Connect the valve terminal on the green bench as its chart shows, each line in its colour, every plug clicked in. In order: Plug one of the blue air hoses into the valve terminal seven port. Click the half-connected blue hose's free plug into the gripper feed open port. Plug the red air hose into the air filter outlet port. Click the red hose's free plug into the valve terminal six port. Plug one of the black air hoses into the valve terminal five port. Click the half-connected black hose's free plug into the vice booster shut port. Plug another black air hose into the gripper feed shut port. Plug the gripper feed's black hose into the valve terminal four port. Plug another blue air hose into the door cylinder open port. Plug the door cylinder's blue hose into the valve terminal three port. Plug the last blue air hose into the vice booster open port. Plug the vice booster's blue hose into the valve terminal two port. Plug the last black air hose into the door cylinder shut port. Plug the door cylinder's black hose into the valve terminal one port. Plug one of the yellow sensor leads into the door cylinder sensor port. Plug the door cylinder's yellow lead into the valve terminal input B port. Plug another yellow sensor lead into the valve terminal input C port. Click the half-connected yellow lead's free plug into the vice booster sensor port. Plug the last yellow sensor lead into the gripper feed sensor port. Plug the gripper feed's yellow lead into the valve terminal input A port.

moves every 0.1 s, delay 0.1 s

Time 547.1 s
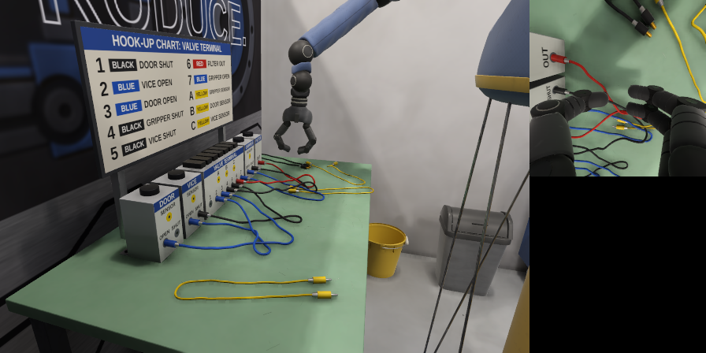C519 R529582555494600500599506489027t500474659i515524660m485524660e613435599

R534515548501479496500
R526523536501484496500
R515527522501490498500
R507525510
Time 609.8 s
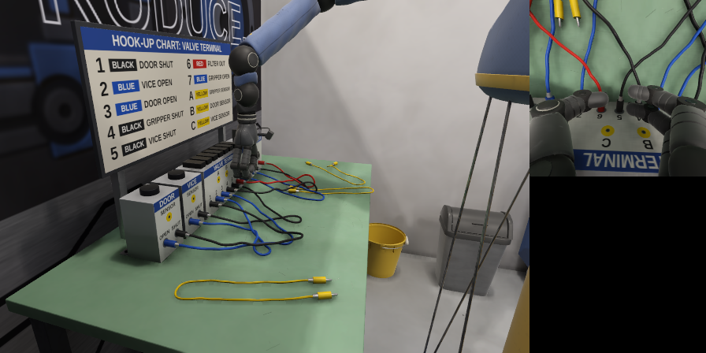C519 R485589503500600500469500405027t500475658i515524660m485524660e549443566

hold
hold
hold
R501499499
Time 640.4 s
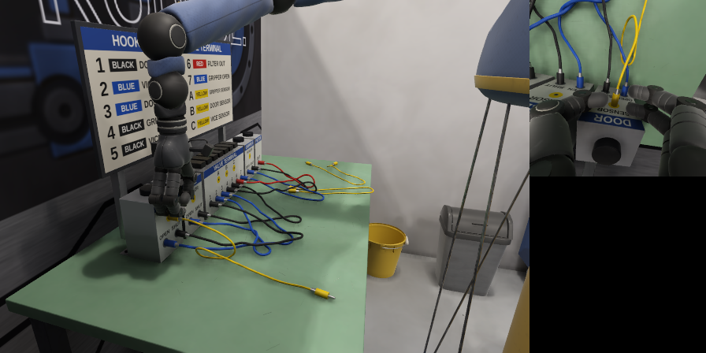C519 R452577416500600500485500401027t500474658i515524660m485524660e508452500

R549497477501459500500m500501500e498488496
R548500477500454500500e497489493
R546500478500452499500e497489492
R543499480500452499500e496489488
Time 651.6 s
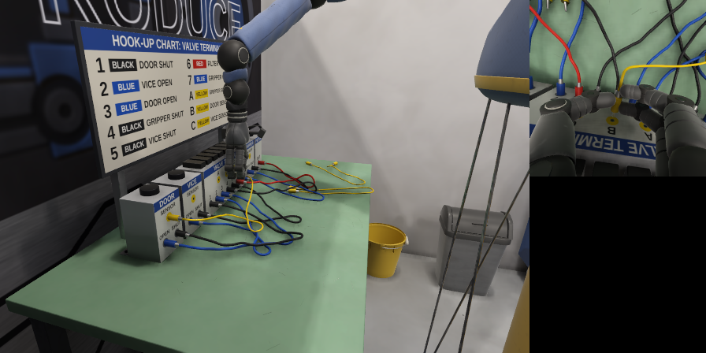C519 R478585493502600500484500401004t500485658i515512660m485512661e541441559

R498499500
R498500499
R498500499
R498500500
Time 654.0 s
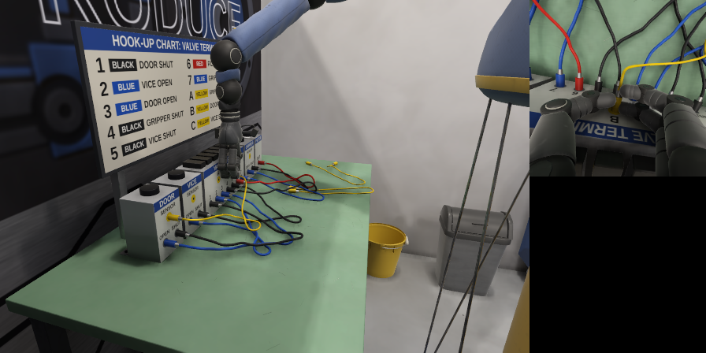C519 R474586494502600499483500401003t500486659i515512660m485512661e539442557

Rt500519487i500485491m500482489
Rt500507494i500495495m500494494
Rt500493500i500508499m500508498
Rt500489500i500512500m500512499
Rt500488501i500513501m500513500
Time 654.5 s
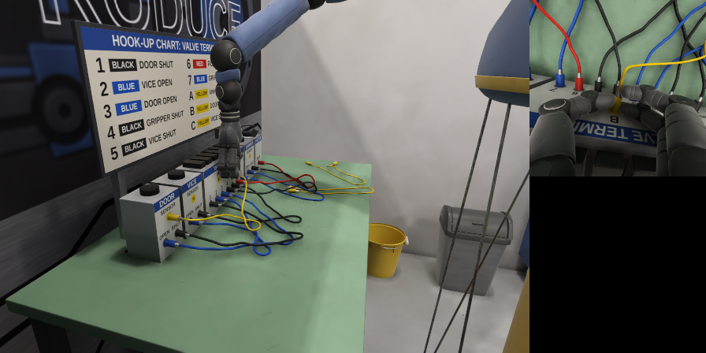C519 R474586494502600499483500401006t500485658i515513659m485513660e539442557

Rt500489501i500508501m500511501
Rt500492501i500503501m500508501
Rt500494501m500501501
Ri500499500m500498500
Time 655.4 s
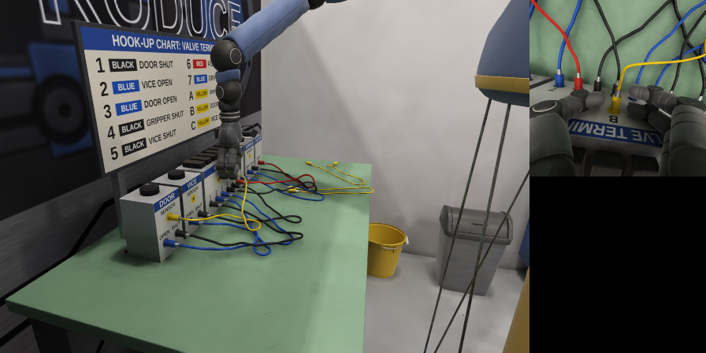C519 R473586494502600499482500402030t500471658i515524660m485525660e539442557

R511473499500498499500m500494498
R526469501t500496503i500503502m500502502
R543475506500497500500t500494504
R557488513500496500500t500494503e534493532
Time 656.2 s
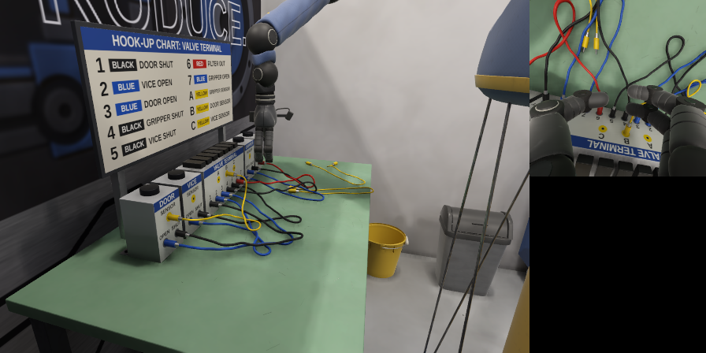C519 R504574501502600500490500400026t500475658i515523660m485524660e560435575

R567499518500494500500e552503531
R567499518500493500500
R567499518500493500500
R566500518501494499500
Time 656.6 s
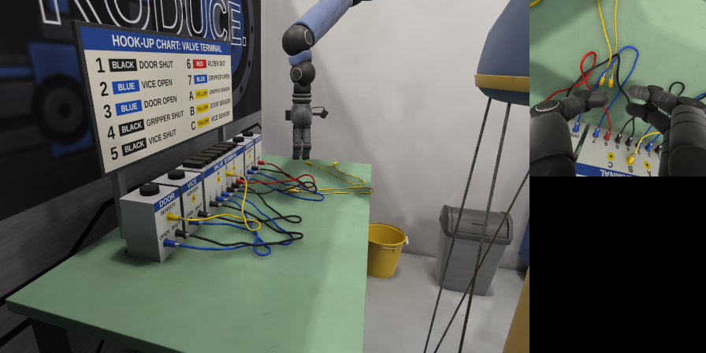C519 R531574509500600500500500400027t500474658i515524660m485524660e582436588

R565504518501494499500
R564511518500494500500
R560521517500495500500
R550532513500496500500
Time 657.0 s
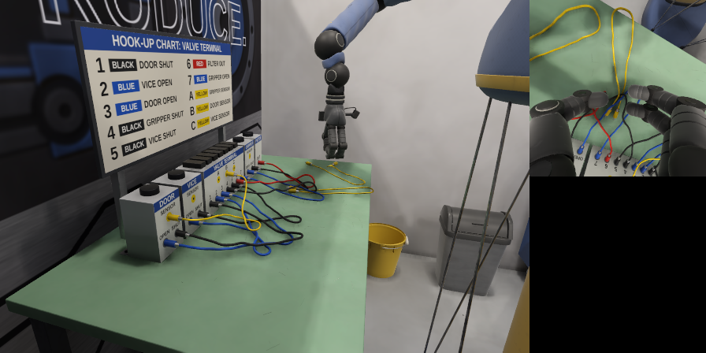C519 R559577516500600500509500400027t500474658i515524660m485524660e609440598

R538537509500497500500
R525536506500498500500
R514530504
R507523502
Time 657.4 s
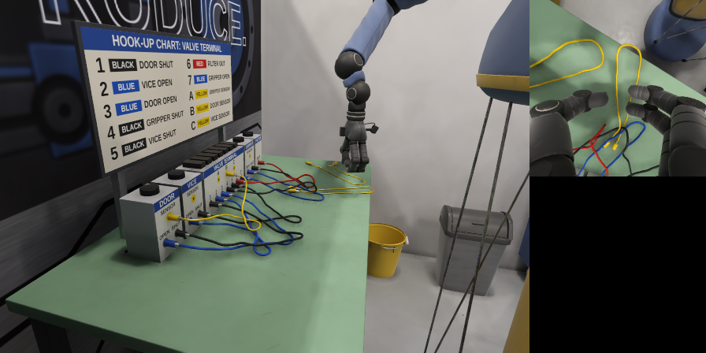C519 R575592521500600500514500401027t500474658i515524660m485524660e619443599

R503514500
R502505499
hold
hold
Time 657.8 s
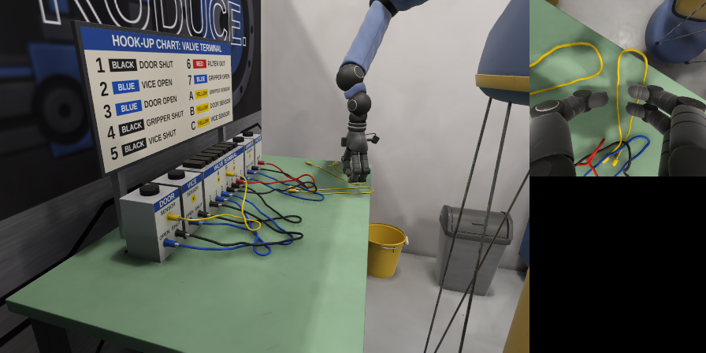C519 R577599521500600500514500401027t500474658i515524660m485524660e616445599

hold
R501505499500498500500
R500512500500497500500e497507498
R500517500e498510499
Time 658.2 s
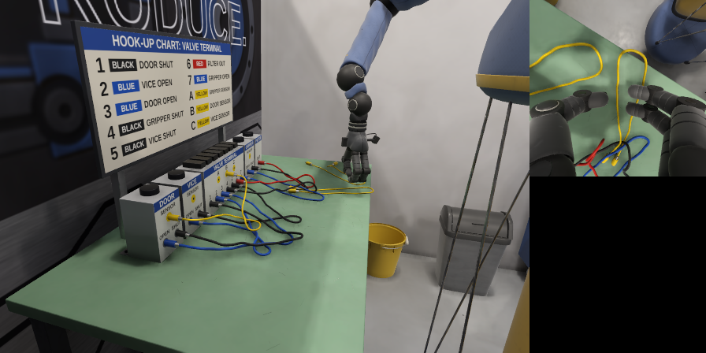C519 R577600521500600500515500401027t500474658i515524660m485524660e616445599

R501517500500499500500e498510499
R502514499e498508499
R501510499e500507499
R501504499
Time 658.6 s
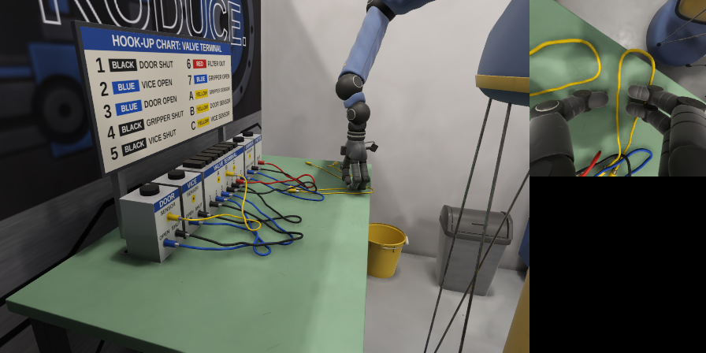C519 R577606521500600499517499401027t500474658i515524660m485524660e613450598

hold
hold
Rt500504500i500496500m500496500
Rt500505500
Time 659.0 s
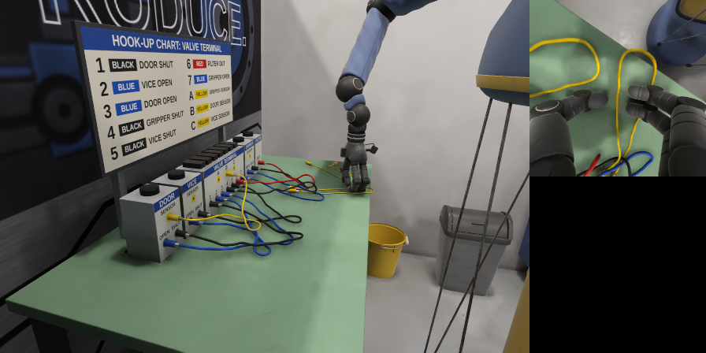C519 R577608521500600499517499401026t500474658i515524660m485523660e613451598

Rm500496500
Rt500503501i500496501m500496501
Rt500503501i500496501m500496501
Ri500496501m500496501
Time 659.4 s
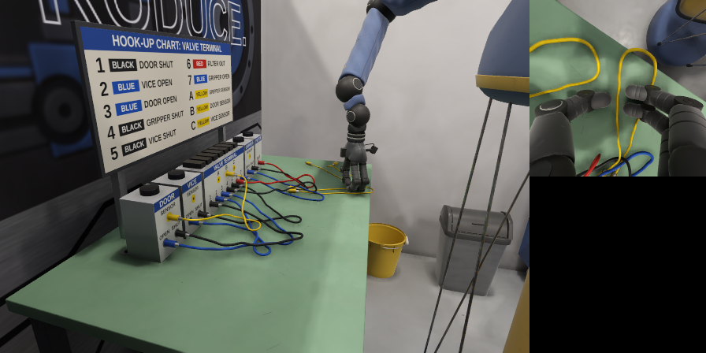C519 R577608521500600499517499401018t500479658i515520659m485520659e613451598

Rt500503500i500495500m500495500
Rt500504500i500495500m500495500
Ri500495500m500495500
Rt500504500i500496500m500496500
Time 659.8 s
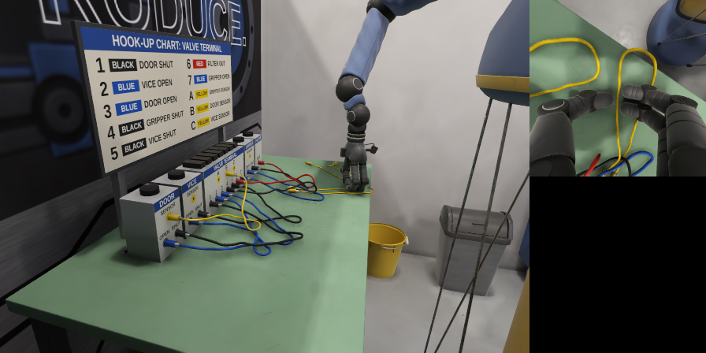C519 R577608521500600499517499401010t500482658i515515660m485515660e613451598

Rt500504500i500496500m500496500
Ri500496500m500496500
Rt500504501i500496501m500496501
Rt500504501i500496501m500496501
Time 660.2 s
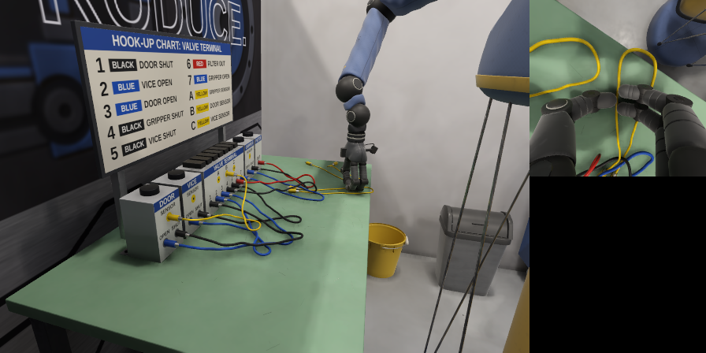C519 R577608522500600499517499401001t500487658i515510659m485510659e613451598

Ri500496500m500496500
Rt500505500i500495500m500495500
Rt500501499i500499499m500498499
Rt500504497i500497498m500497498
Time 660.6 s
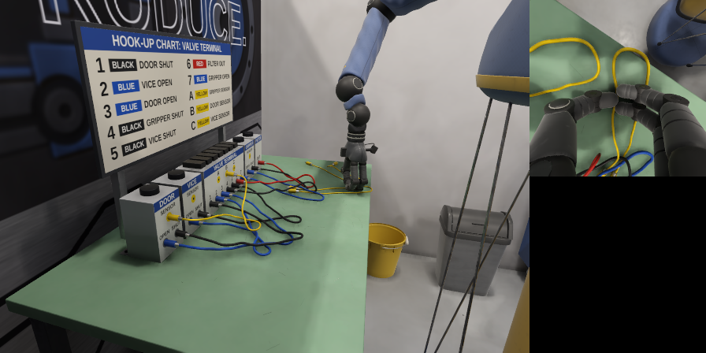C519 R577608521500600499517499401000t500489659i515507660m485507661e614451598

Rt500506496i500495497m500495497
hold
hold
hold
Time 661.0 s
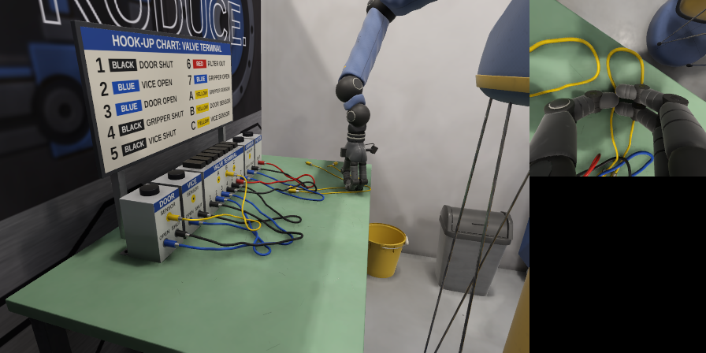C519 R577608521500600499517499401000t500490658i515506660m485506660e614451598

hold
R503493500
R504484500
R505477500
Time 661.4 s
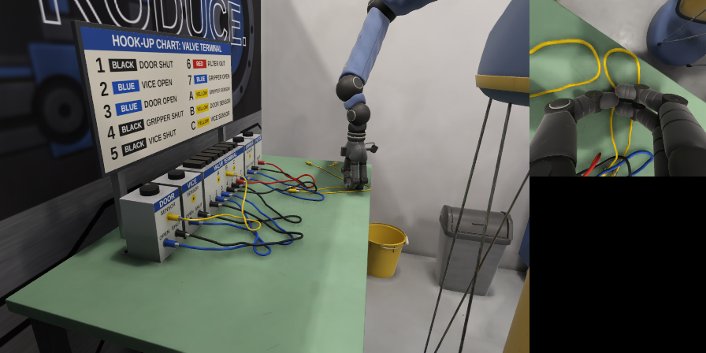C519 R577607522500600499517499401000t500490659i515506660m485506660e614450598

R505475500501501500500
R506474501
R506473501
R506474501
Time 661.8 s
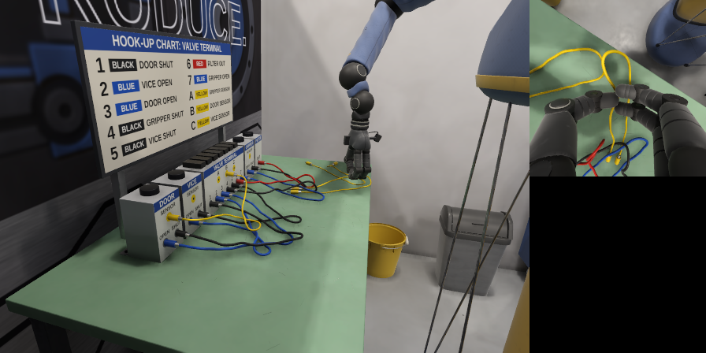C519 R579596522500600500516500401000t500490659i515505660m485506660e622446600

R507474501
R506474501
R505474501
R503475502
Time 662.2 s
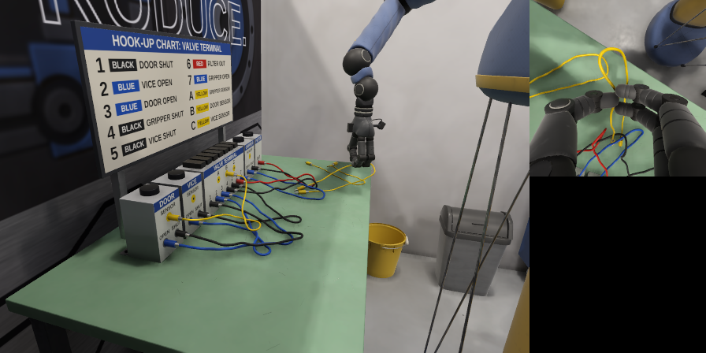C519 R581587523500600500516500401000t500490659i515505660m485506660e631442601

R502474503
R499474503
R497474503
R495475504
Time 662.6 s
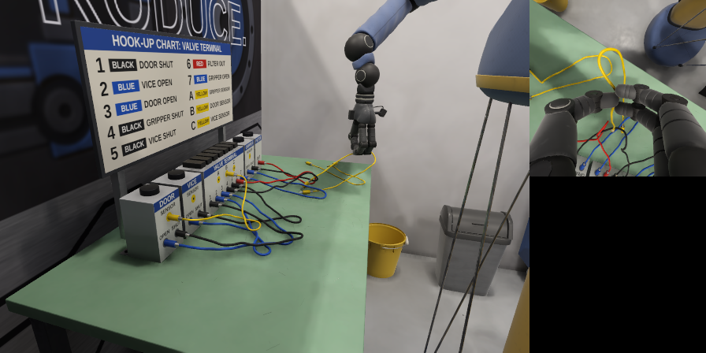C519 R581575525500600500516500401000t500490659i515505660m485506660e638439602

R495475504e518498500
R496478503
R497481502
R499489501
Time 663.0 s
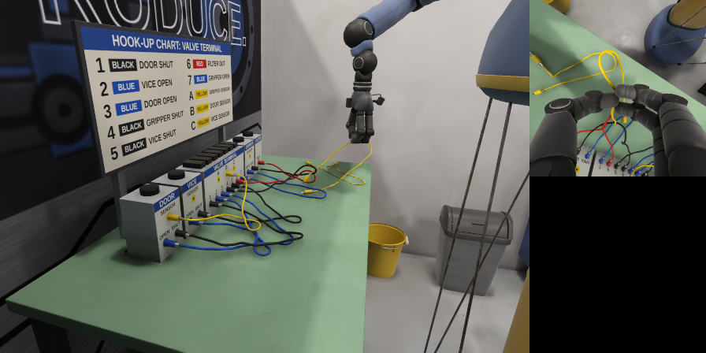C519 R579566527500600500516500401000t500490659i515505660m485506660e644438602

R500496500500501500500
hold
R501499499500500500500
hold
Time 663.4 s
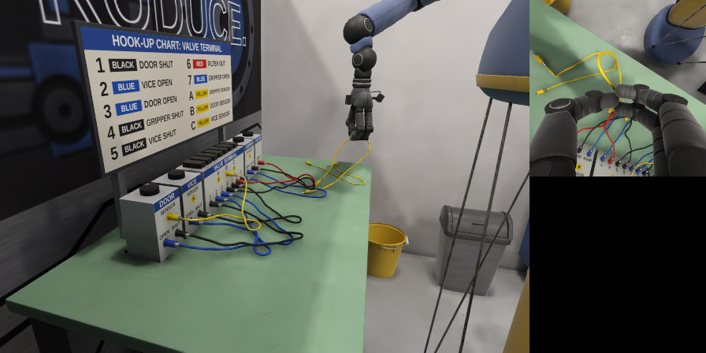C519 R579564528500600500515500401000t500490658i515505660m485505660e645438602

hold
hold
hold
hold
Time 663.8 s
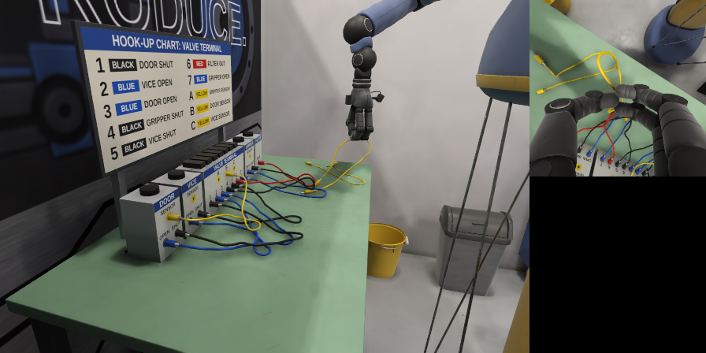C519 R579564528500600500516500401000t500491658i515505660m485505660e645438602

hold
R502493504500502500500
R504487509500504500500
R506484512500505500500
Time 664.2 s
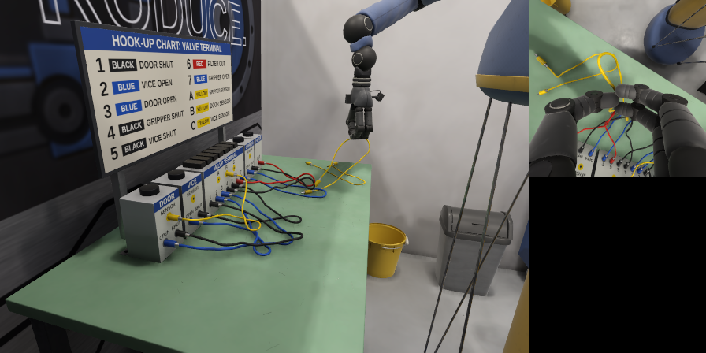C519 R579563529500600500514500401000t500491658i515505660m485505660e646437602

R506483514500505500500
R505482514500506500500
R504482514501506500500
R502482514501507500500
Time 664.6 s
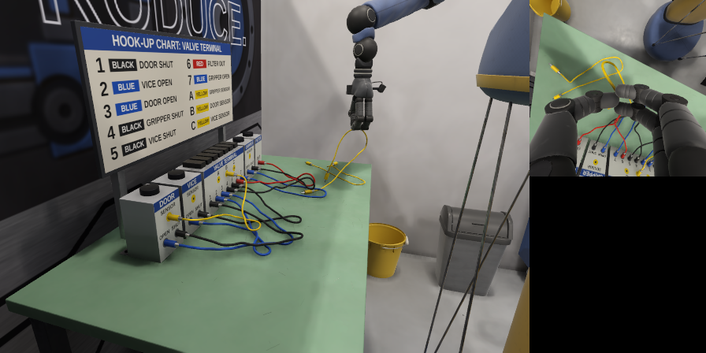C519 R581556535500600499506499400000t500491658i515505660m485505660e658436601

R501482514500507500500
R500481514500507500500e517483497
R499481513500507500500e511478497
R499483512501506500500e510479498
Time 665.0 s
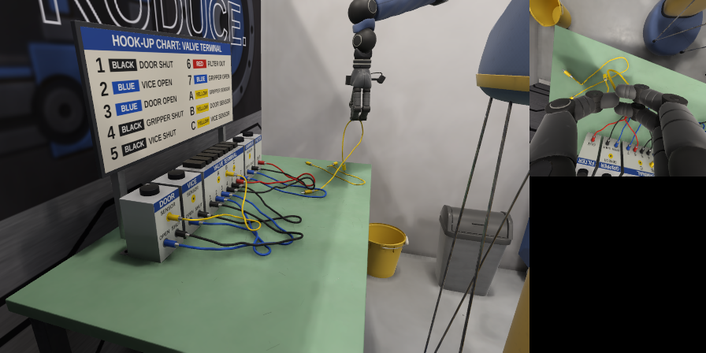C519 R581550541500600499497499400000t500491658i515506660m485505660e665432600

R499486510501505500500e509485498
R499490505
hold
hold
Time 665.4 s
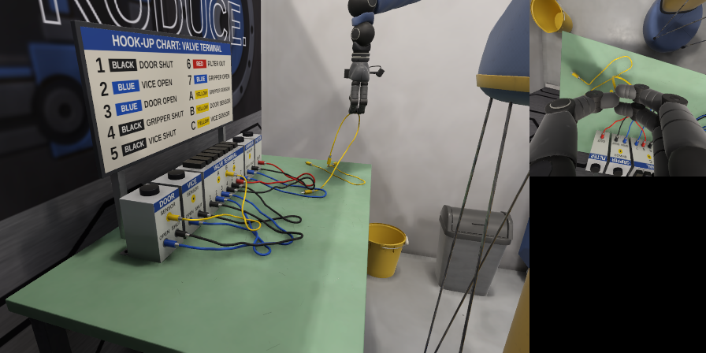C519 R581544545500600500490500400000t500491658i515506660m485505660e668426599

hold
hold
hold
hold
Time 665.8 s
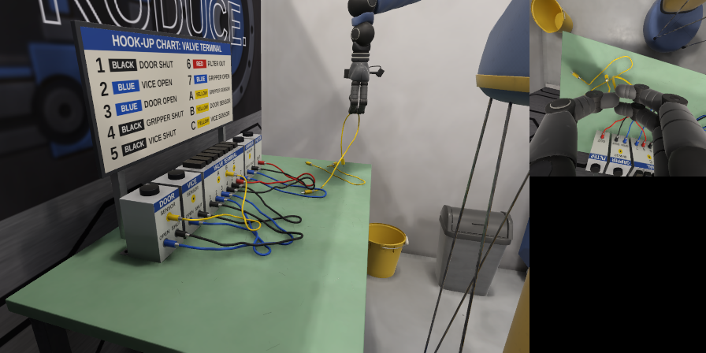C519 R581544545500600500490500400000t500491658i515506660m485505660e667426599

hold
hold
hold
hold
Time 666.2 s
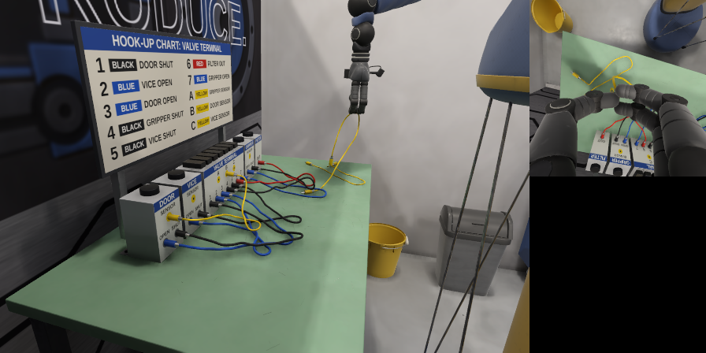C519 R581544545500600500490500400000t500491658i515506660m485505660e667426599

hold
hold
hold
hold
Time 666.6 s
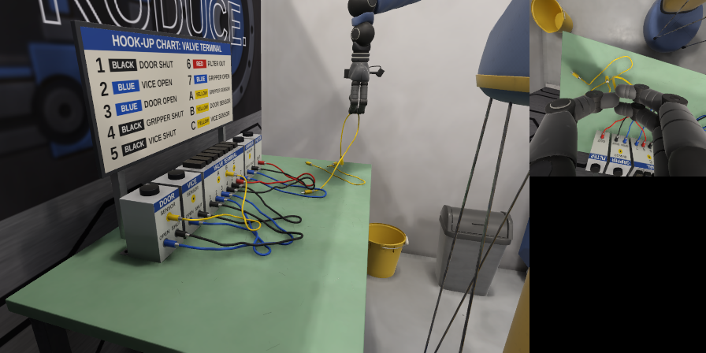C519 R581544545500600500490500400000t500491658i515506660m485505660e667426599

hold
hold
hold
hold
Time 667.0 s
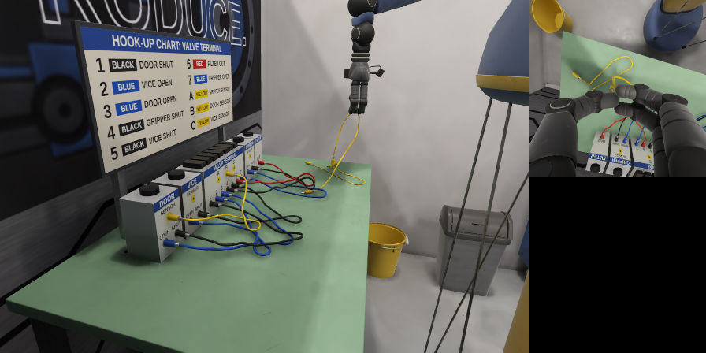C519 R581544545500600500490500400000t500491658i515506660m485505660e667426599

hold
hold
hold
hold
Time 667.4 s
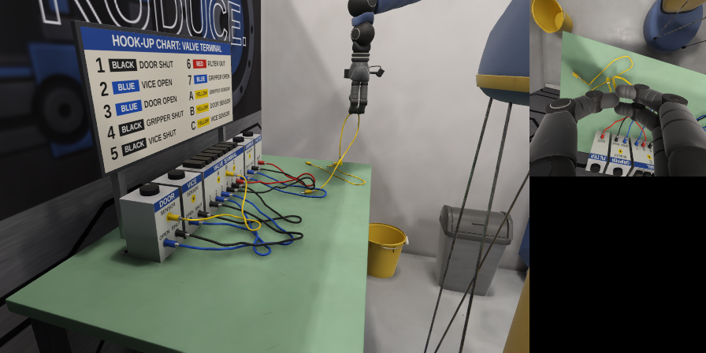C519 R581544545500600500490500400000t500491658i515506660m485505660e667426599

hold
hold
hold
hold
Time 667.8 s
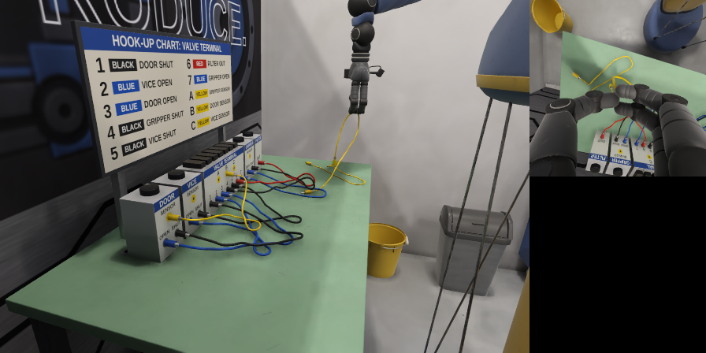C519 R581544545500600500490500400000t500491658i515506660m485505660e667426599

hold
hold
hold
hold
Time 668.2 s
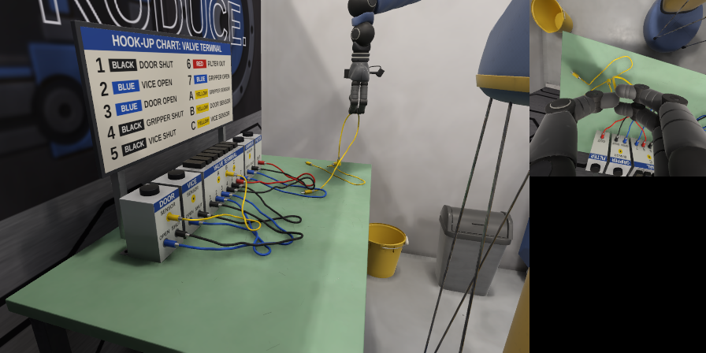C519 R581544545500600500490500400000t500491658i515506660m485505660e667426599

hold
hold
hold
hold
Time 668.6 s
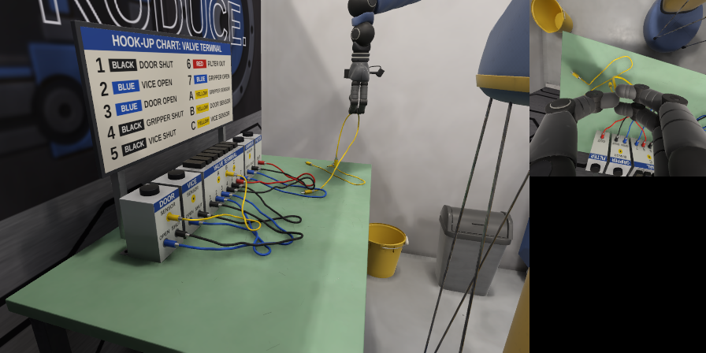C519 R581544545500600500490500400000t500491658i515506660m485505660e667426599

hold
hold
hold
hold
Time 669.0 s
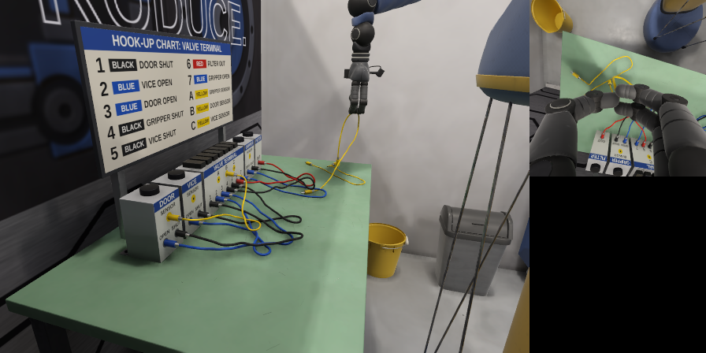C519 R581544545500600500490500400000t500491658i515506660m485505660e667426599

hold
R501491502498500500500e512490498
R501483506496500501500e522483495
R502477510494500502500e532482492
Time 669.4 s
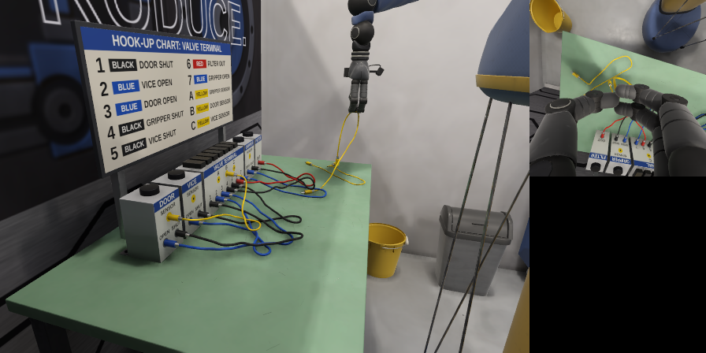C519 R581542546500600498490498401000t500491658i515506660m485505660e668425599

R501473511492500503500
R500471513491500503500
R500472513491500503500e532485489
R499472512491500503500e527479489
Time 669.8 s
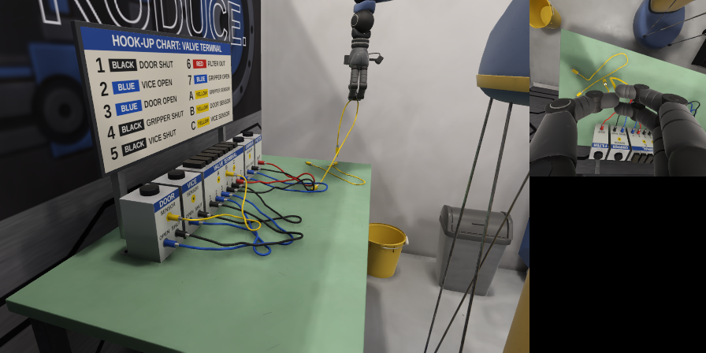C519 R581532551496599487491487401000t500491658i515505660m485505660e681419595

R498471511491500503500
R496471509491500503500
R495471508492499503500t500505497
R494472508493499502500
